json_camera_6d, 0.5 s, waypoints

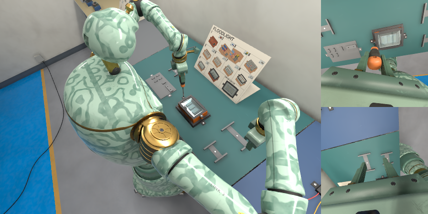R 351 133 604, 18 56 81, -84 51 -17, 48. L 114 -157 862, 19 56 80, 13 80 -59, 33. Base. Camera 855, -18 -57 -81
{"right": {"position": [0.351, 0.133, 0.604], "rotation": [0.509, 0.652, -0.562, -0.843, 0.511, -0.169], "gripper": 0.048}, "left": {"position": [0.114, -0.157, 0.862], "rotation": [0.973, -0.216, -0.078, 0.130, 0.798, -0.588], "gripper": 0.033}, "base": [0.000, 0.000, 0.000]}

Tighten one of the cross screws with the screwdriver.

{"right": {"position": [0.351, 0.132, 0.604], "rotation": [0.508, 0.652, -0.563, -0.843, 0.511, -0.169], "gripper": 0.048}, "left": {"position": [0.114, -0.154, 0.861], "rotation": [0.775, 0.422, -0.470, -0.605, 0.709, -0.361], "gripper": 0.023}, "base": [0.000, 0.000, 0.001]}
